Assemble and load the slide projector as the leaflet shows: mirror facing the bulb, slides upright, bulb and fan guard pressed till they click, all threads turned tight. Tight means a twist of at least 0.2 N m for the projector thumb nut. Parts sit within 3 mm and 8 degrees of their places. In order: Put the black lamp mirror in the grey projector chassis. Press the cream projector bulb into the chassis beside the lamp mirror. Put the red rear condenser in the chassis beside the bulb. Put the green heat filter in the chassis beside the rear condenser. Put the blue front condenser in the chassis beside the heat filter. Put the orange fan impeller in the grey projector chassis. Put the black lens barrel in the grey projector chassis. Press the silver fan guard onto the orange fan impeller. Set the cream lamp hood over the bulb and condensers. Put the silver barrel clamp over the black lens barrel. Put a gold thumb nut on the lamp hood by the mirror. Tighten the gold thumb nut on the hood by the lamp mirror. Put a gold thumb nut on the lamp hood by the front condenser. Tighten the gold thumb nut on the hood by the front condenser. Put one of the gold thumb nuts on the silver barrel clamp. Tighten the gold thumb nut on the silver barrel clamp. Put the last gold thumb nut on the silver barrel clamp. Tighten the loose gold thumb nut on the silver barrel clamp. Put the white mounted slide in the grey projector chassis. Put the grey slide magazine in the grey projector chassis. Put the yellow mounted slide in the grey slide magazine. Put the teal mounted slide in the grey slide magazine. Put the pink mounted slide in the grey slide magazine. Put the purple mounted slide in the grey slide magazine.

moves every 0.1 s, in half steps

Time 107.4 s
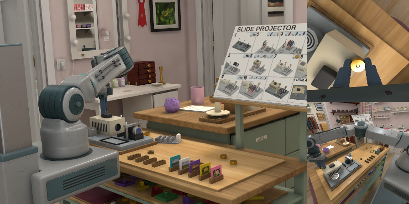C510 R444597763502600500521499598025e469530679

R498498499500626500500e492488501
R498498499500628500500
R498498499500628500500
R498498499500626500500e490488502
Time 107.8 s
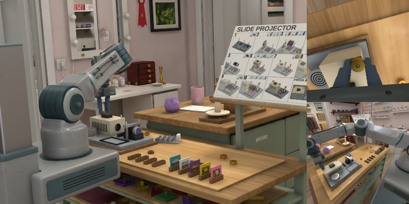C510 R444597764502600500590498544025e467527679

R498498499500626500500
R498498499500626500500
R500498500500628500500e489488501
R500498500500628500500
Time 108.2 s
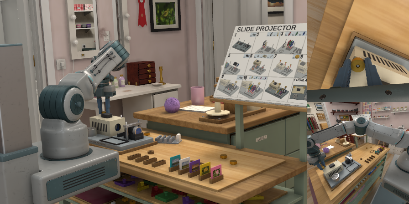C510 R444597764502600500591498458025e465525679

R500498500500626500500
R499498502500626500500
R497498500500626500500e487488500
R497498500500628500500
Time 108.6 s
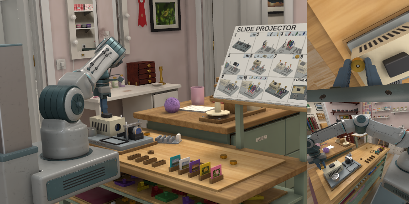C510 R444597764502600500524499403025e462522679

R497496500500628500500
R500496500500626500500e486484498
R500496500500610500510
R500496500502528501500
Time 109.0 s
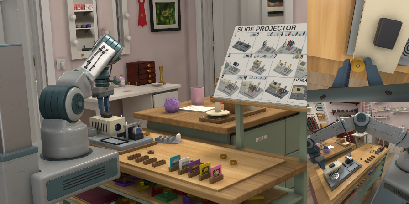C510 R444597764501600500442501419035e460519679

R498498499500436500500
R500502500500384500500e517518501
R500502500500374500500
R503502500500374500500
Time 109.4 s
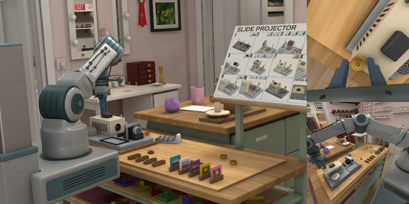C510 R443597764501600500500500400035e462521679

R501500498500372500500e516520503
R500500500500372500500
R503500500500374500500
R498500499500374500500
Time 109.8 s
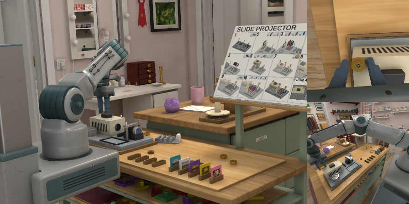C510 R443597764501600500578499437035e465524679

R498500499500374500500e512518502
R500500500500372500500
R503502500500372500500
R500500500500374500500e510516501
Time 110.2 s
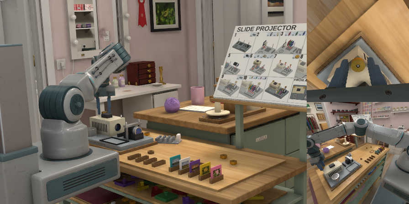C510 R444597764502600500598498522035e467527679

R498500499500374500500
R501500498500374500500
R501500498501372498500e513516500
R500500500501374498500
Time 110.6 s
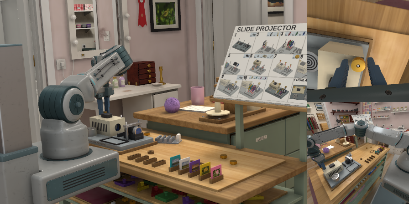C510 R443597763502600500544499590035e469530679

R500500500500374500500
R500500500500374500500
R500498500500372500500e507514501
R500500500500372500500
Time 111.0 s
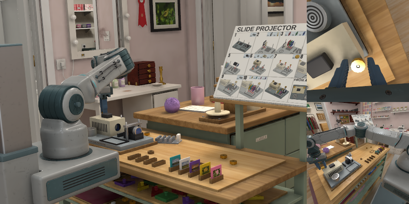C510 R443597763502600500457501590035e470532679

R502500501500374500500
R503500500500374500500e506514500
R501500498500382500500
R500502500500424500500
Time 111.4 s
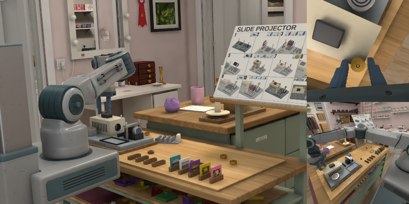C510 R444597763502600500403502525035e471535680

R500498500500468500500
hold
R500500500
R500500500500510500465
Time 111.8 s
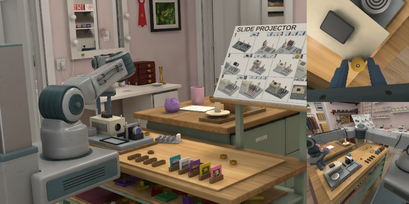C510 R444597763502600500401502511035e471535680

R498500499500550500500e500500500
R500500500500596500500
R498500499500622500500
R498500499500626500500e497486497
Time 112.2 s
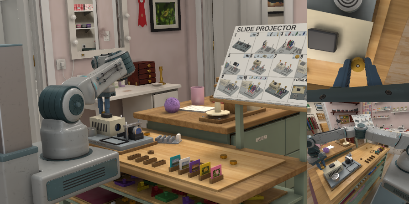C510 R444597763502600500421501562025e471534680

R498500499500626500500
R498500499500626500500e497494500
R498500499500628500500
R498500499500628500500
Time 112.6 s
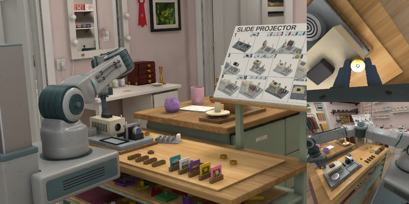C510 R444597763502600500499500600025e470532680

R498500499500626500500e493486499
R498500499500626500500
R498500499500626500500
R498500499500626500500e492488501
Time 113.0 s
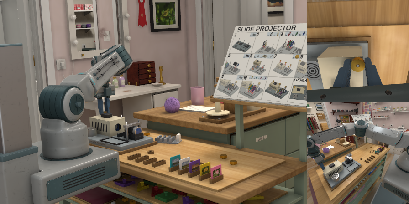C510 R444597763502600500577499563025e468528679

R498500499500628500500
R497498500500628500500
R499498502500626500500e490488499
R499498502500626500500
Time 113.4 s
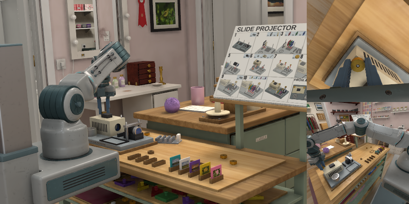C510 R444597763502600500598498479025e466526679

R499498502500628500500
R499498502500628500500e488486498
R499498502500626500500
R499498502500626500500
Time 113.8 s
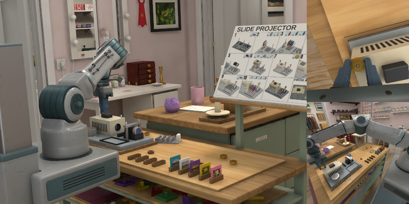C510 R444597764502600500545499410025e464523679

R499498502500626500500e487488500
R499498502500628500500
R500498500500628500500
R500498500500610500510
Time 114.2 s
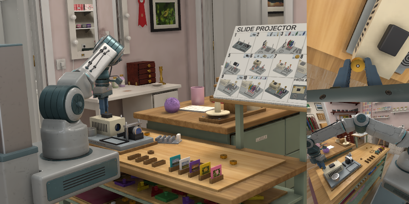C510 R444597764501600500458500409025e460520679

R500498500500526500500e498498499
R500498500500436500500
R500500500500384500500
R500500500500374500500e517518501
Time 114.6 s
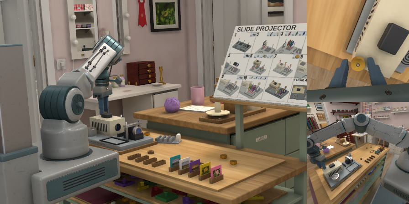C510 R443597764501600500478500403035e461520679

R501500498500374500500
R503500500500374500500
R500500500500372500500e513516500
R500500500500372500500
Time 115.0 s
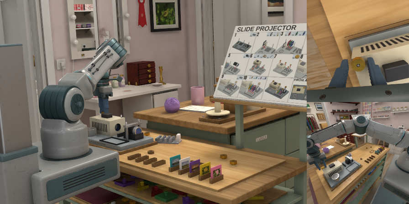C510 R443597764502600500562499422035e464523679

R501502498500374500500
R500500500500374500500e513518500
R498500499500374500500
R501502498500374500500
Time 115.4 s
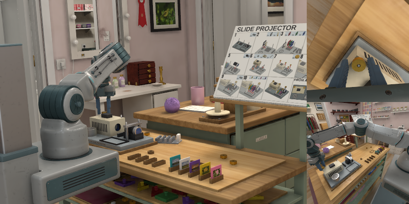C510 R443597764502600499600498499035e467527680

R500500500500372500500e510514498
R498500499500372500500
R500500500500374500500
R501498498500374500500e511516499
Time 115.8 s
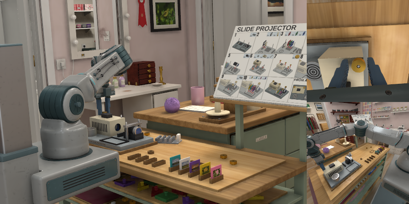C510 R443597763502600500563499578035e468529679

R501498498500374500500
R503502500500374500500
R500500500500372500500e507512498
R499500502500372500500
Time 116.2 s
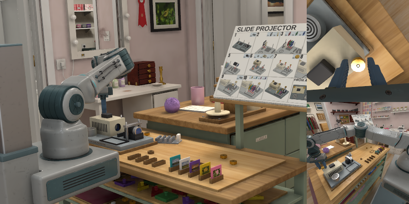C510 R443597763502600500478501598035e470532680

R500502500500374500500
R500500500500374500500e506512500
R501498498502374501500
R502500501502382501500
